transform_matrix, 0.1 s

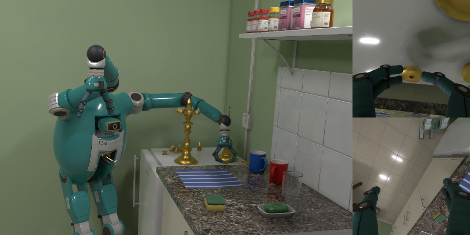R 511 -321 367, 0 0 -100, 0 100 0, 126, tips 0 -75 146, 12 74 147, -12 74 147. L 526 506 27, 29 -23 -93, 50 86 -6, 33, tips 0 27 130, 12 -22 131, -12 -24 131. Base. Camera 1890 -1204 633, -71 69 -17, 69 72 4
right matrix: -1.000 -0.001 0.001 0.511 -0.001 1.000 0.000 -0.321 -0.001 0.000 -1.000 0.367; gripper: 0.126; thumb: 0.000 -0.075 0.146; index: 0.012 0.074 0.147; middle: -0.012 0.074 0.147
left matrix: -0.814 0.505 0.286 0.526 0.453 0.861 -0.230 0.506 -0.362 -0.058 -0.930 0.027; gripper: 0.033; thumb: 0.000 0.027 0.130; index: 0.012 -0.022 0.131; middle: -0.012 -0.024 0.131
base: 0.000 0.000 0.000

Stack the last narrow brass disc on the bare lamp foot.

right matrix: -1.000 -0.001 0.001 0.510 -0.001 1.000 0.000 -0.321 -0.001 0.000 -1.000 0.367
left matrix: -0.838 0.422 0.345 0.511 0.365 0.904 -0.222 0.520 -0.406 -0.060 -0.912 0.072; gripper: 0.019; thumb: 0.000 0.020 0.127; index: 0.012 -0.015 0.128; middle: -0.012 -0.015 0.127
